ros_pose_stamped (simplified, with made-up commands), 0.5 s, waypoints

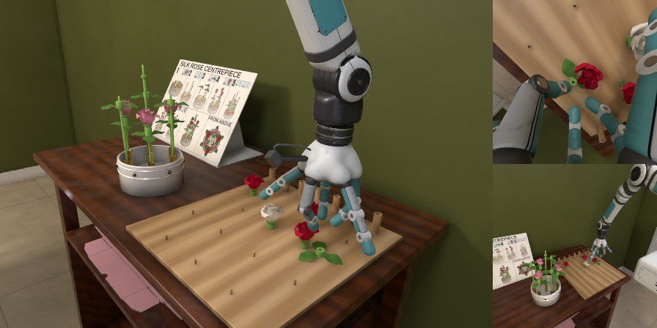R 627 -140 85, 0 1 -100, 100 0 0, 30, tips 0 -23 146, 113 -36 129, 14 19 146, -14 19 146, -113 -37 129. Base. Camera 135 -471 418, 63 69 -37, 75 -66 3
pose: {position: {x: 0.6270, y: -0.1402, z: 0.0853}, orientation: {x: -0.706, y: -0.709, z: -0.003, w: 0.005}}
gripper: {position: 0.0300}
thumb: {thumb_x: 0.0000, thumb_y: -0.0225, thumb_z: 0.1463}
index: {index_x: 0.1128, index_y: -0.0363, index_z: 0.1291}
middle: {middle_x: 0.0138, middle_y: 0.0189, middle_z: 0.1464}
ring: {ring_x: -0.0136, ring_y: 0.0186, ring_z: 0.1464}
little: {little_x: -0.1129, little_y: -0.0367, little_z: 0.1291}
base: {forward: 0.0000, left: 0.0000, turn_left: 0.000}

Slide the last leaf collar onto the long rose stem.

pose: {position: {x: 0.6285, y: -0.1503, z: 0.0593}, orientation: {x: -0.713, y: -0.702, z: 0.000, w: -0.001}}
gripper: {position: 0.0303}
thumb: {thumb_x: 0.0000, thumb_y: -0.0221, thumb_z: 0.1463}
index: {index_x: 0.1129, index_y: -0.0363, index_z: 0.1290}
middle: {middle_x: 0.0140, middle_y: 0.0193, middle_z: 0.1467}
ring: {ring_x: -0.0140, ring_y: 0.0186, ring_z: 0.1464}
little: {little_x: -0.1130, little_y: -0.0367, little_z: 0.1293}
